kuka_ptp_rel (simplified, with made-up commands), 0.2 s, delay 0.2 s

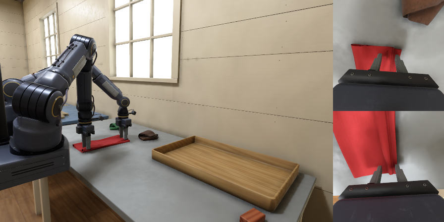R joints -45 65 -2 103 -26 29 69, 332 93 830, 0 0 -100, 0 -100 0, 37. L joints -16 67 -13 72 -10 46 17, 575 102 831, 0 0 -100, 0 -100 0, 38. Torso joints 570. Base. Camera -101 -921 1208, 71 68 -17, 70 -72 3

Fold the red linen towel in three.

R: PTP_REL {A1 0.20, A2 0.43, A3 -0.15, A4 -0.02, A5 -0.08, A6 -0.36, A7 -0.08}
R: GRIP(24.4)
L: PTP_REL {A1 -0.01, A2 0.38, A3 0.05, A4 -0.16, A5 0.05, A6 -0.09, A7 0.06}
L: GRIP(24.7)
